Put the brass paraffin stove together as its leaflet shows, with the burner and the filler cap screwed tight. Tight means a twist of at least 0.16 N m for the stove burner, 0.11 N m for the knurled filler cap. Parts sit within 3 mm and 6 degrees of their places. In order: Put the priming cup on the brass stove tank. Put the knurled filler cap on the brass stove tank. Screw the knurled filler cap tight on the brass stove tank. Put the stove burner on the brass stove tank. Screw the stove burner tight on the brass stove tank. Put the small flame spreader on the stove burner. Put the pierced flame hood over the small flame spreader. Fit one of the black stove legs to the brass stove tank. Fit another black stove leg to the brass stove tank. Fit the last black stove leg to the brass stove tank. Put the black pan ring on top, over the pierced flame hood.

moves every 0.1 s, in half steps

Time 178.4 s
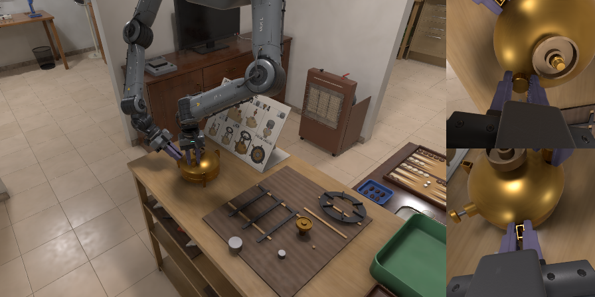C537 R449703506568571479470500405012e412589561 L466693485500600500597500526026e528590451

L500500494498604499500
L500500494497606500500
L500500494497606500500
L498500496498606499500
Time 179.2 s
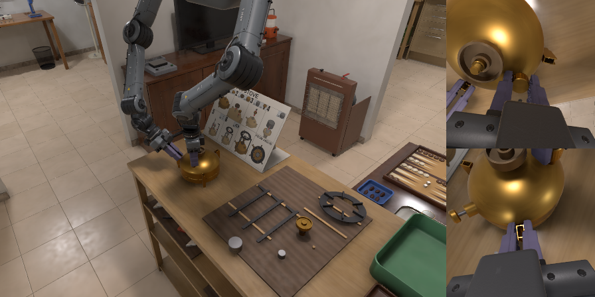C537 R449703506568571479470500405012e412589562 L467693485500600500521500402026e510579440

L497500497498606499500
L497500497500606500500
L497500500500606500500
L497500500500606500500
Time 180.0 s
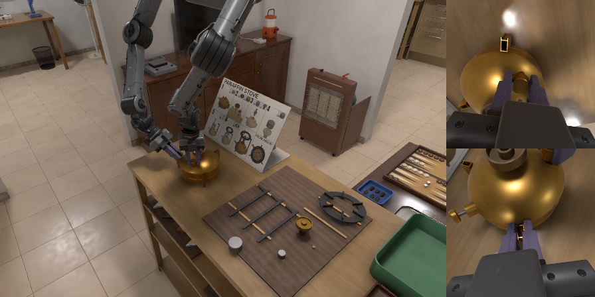C537 R449703506568571479470500405012e412589562 L466693484500600500400500493026e493569439

L502500501500538500500
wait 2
L502500501500500500515
L502500501500500500508
hold
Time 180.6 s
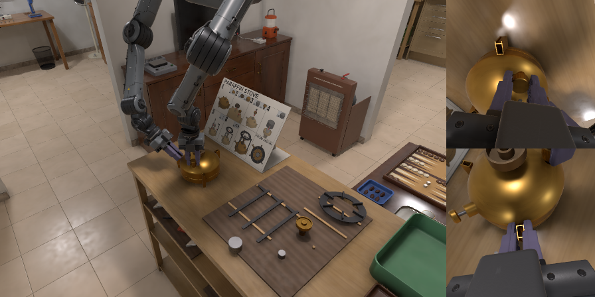C537 R449703506568571479470500405012e412589562 L466693484500600500400500503026e490567439

hold
L500500500500490500500
L499500502500454500500
L499500502500416500500
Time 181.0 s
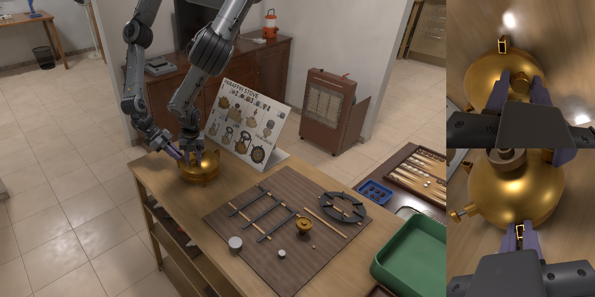C537 R449703506568571479470500405012e412589562 L467693484500600500401500487034e492568439

L500500503500400500500
L500500500499396502500
L498500499499396502500
L497500500502396501500
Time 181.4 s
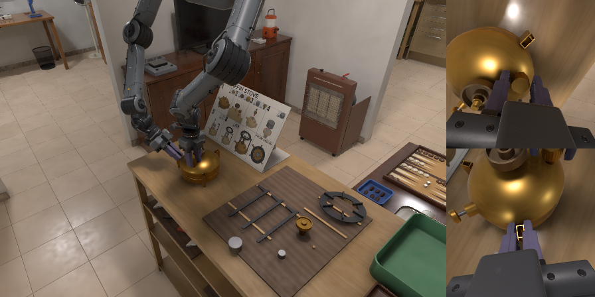C537 R449703506568571479470500405012e412589562 L467693484500600499440499420034e503575439

L499500502502398501500
L500502500500398500500
L499502502500396500500
L497500503499398502500
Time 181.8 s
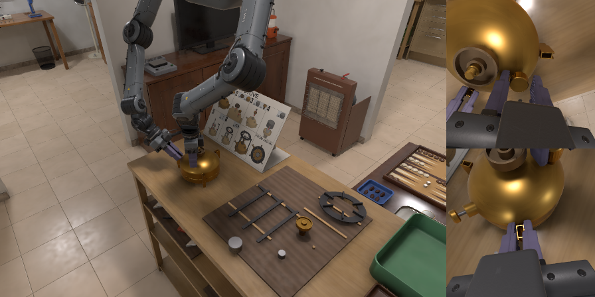C537 R449703506568571479470500405012e412589562 L466694484500600500516500401034e513581442

L499500502499398502500
L500500500500396500500
L500500500500398500500
L497500500499398502500
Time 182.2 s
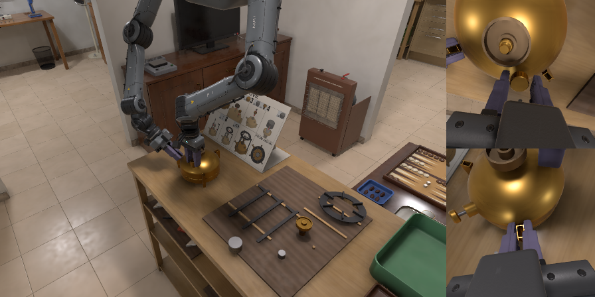C537 R449703506568571479470500405012e412589562 L466693484500600500582499442034e522587447

L497500500499396502500
L500500500502396501500
L500500500502398501500
L500500500500398500500
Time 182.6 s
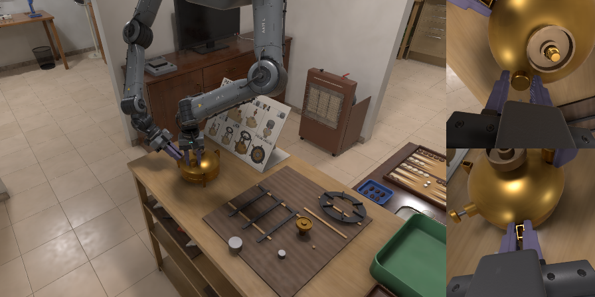C537 R449703506568571479470500405012e412589562 L466693484500600500598500519034e531592454

L499500502499398502500
L499502502499398502500
L498502499500398500500
L497500500500398500500
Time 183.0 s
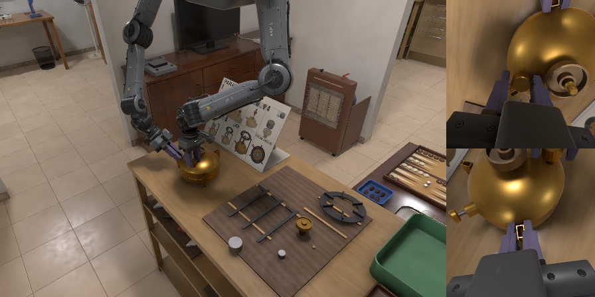C537 R449703506568571479470500405012e412589562 L466694484500600500554500584034e539597465

L500500500499398502500
L502500501499396502500
L500500500500396500500
L499500502502398501500
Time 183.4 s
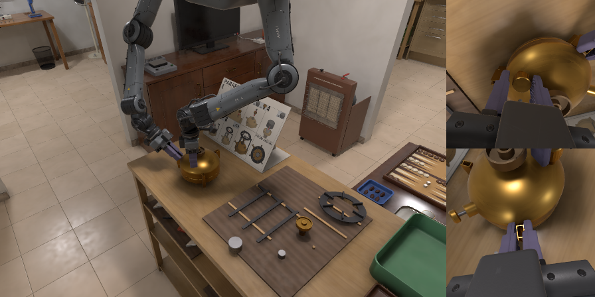C537 R449703506568571479470500405012e412589562 L466694484501600500477500597034e545601479

L500500500499398502500
L500500500499398502500
L499498502499398502500
L500500500499398502500
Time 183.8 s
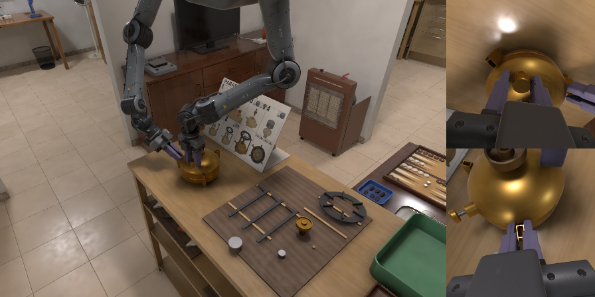C537 R449703506568571479470500405012e412589562 L467693484500600500414500551034e548603493

L499500502499398502500
L499500502500406500500
L499500502500444500500
hold
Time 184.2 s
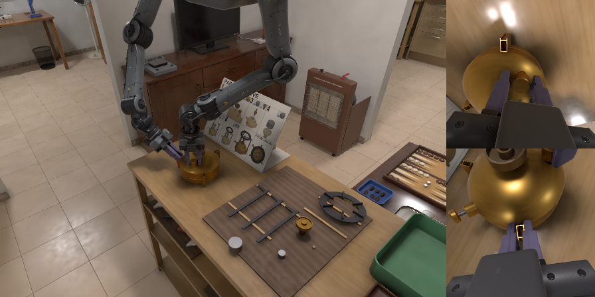C537 R449703506568571479470500405012e412589562 L467694484500600500401500488034e548603504

L500498497497498500500
hold
L499500502500502500500
hold
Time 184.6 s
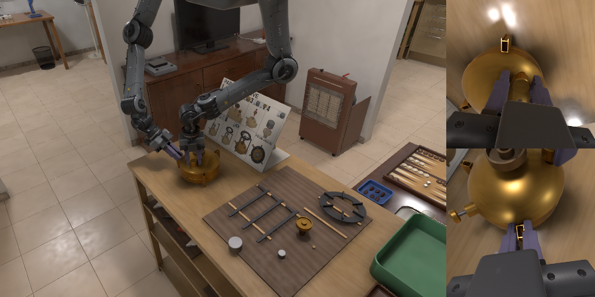C537 R449703506568571479470500405012e412589562 L467693484500600499401500487034e548603503

L499500502500500500466
hold
hold
hold
hold
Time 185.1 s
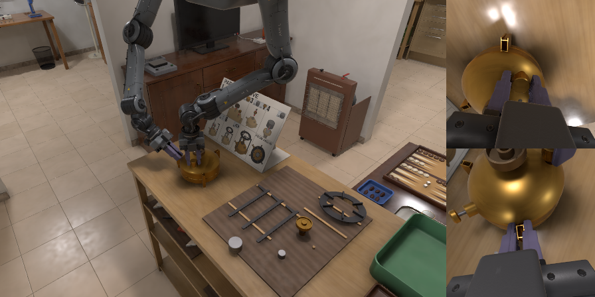C537 R449703506568571479470500405012e412589562 L467693484500600499401500487026e548603503

hold
L501500498500508500500
L500500500500544500500
L500500500500582500500e505500451
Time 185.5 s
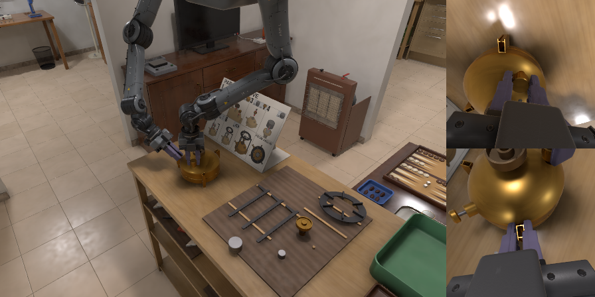C537 R449703506568571479470500405012e412589562 L466693484500600499400500502026e548603501

L501500498500600500500
L501500498498604499500
L501500498498602499500
L500500497498602499500
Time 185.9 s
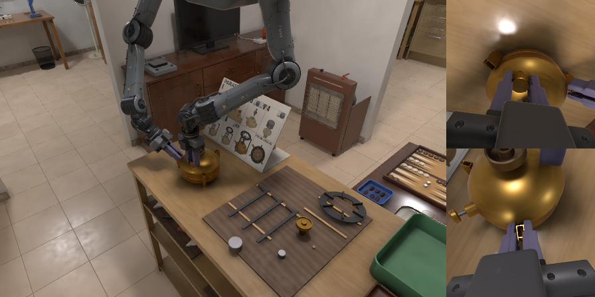C537 R449703506568571479470500405012e412589562 L466693484499600500430500571026e548602489

L500500497498604499500
L500500497498604499500
L500500497498602499500
L501500496498602499500
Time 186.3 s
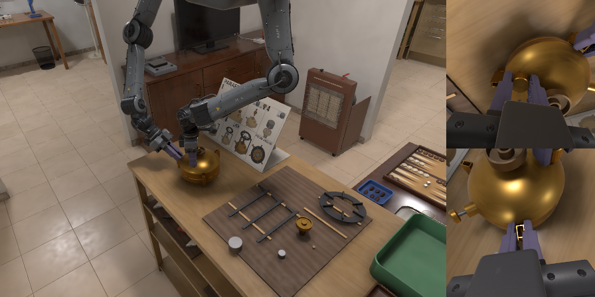C537 R449703506568571479470500405012e412589562 L466693485500600500501500600026e544600475

L501502496498604499500e466480429
L501502496498602499500
L501502496497602500500
L501502496497602500500
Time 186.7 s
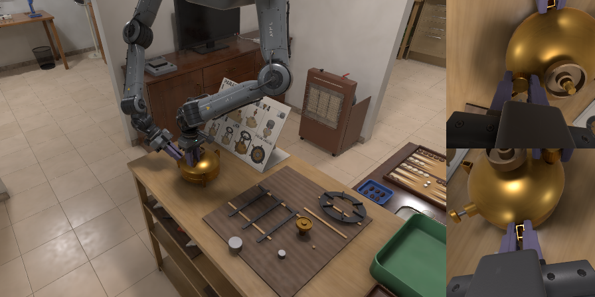C537 R449703506568571479470500405012e412589562 L466694485500600500565500576026e537596461

L500500494498602499500
L498500496498604499500
L498500496497604500500
L498500496497602500500
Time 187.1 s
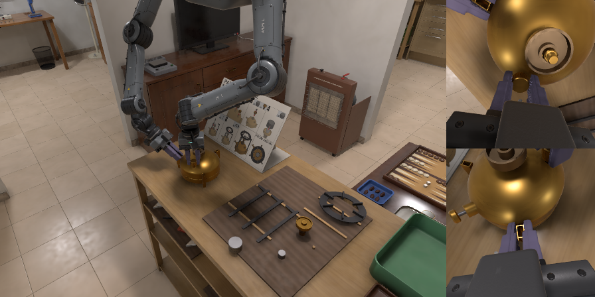C537 R449703506568571479470500405012e412589562 L466694485500600500600500497026e529591452

L498500496500602500500
L498500496500602500500
L498500496498602499500
L498500496497602500500
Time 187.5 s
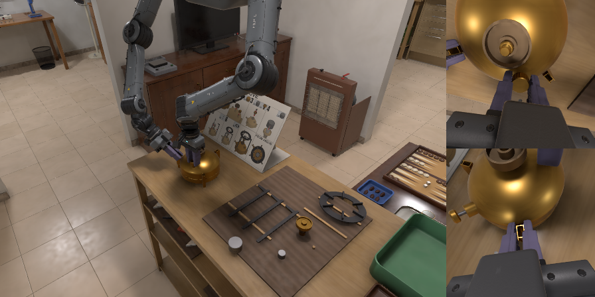C537 R449703506568571479470500405012e412589562 L467694485500600500569500427026e520586445

L497502497499602502500
L498500499500604500500
L498500499498604499500
L498500499498602499500
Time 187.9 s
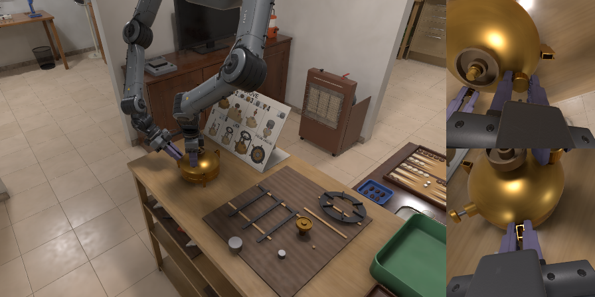C537 R449703506568571479470500405012e412589562 L467694485500600500497500400026e511580441

L498500499500602500500
L498500499500602500500
L498500499500602500500
L500500500500602500500
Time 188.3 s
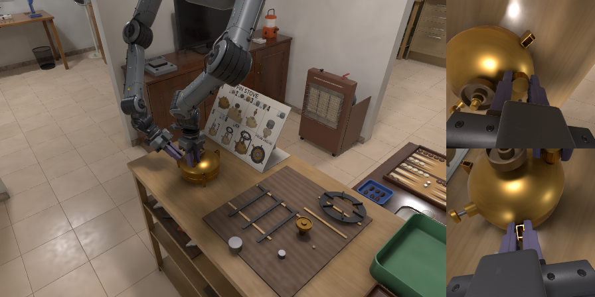C537 R449703506568571479470500405012e412589562 L467694484500600500427500432026e501574439

L500500500498602499500
L500500500498596499500
L500500500500560500500
hold
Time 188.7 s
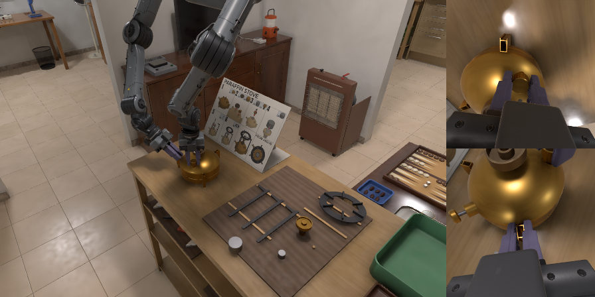C537 R449703506568571479470500405012e412589562 L466694484500600499401500488027e492569439

hold
hold
L502500501500500500515
L502500501500500500508
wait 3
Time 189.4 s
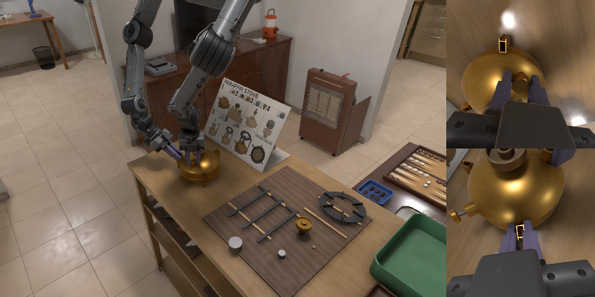C537 R449703506568571479470500405012e412589562 L467694484500600499400500491034e492569439

hold
L498500499500478500500
L498500499500440500500
L499500502500414500500
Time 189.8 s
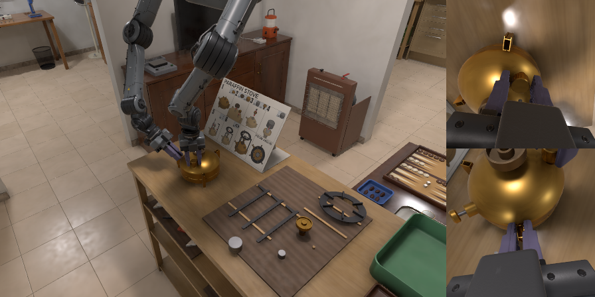C537 R449703506568571479470500405012e412589562 L467694484500600499405500469034e495570439

L500500503500408500500
L500500500500408500500
L498500499500406503500
L499502502500428503500
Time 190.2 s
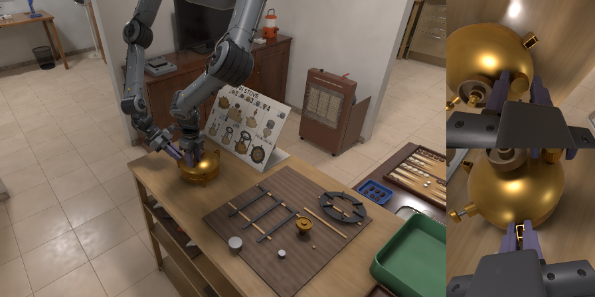C537 R449703506568571479470500405012e412589562 L467694484500600499449500414034e505576439

L499502502500466500500
L497500500
hold
hold
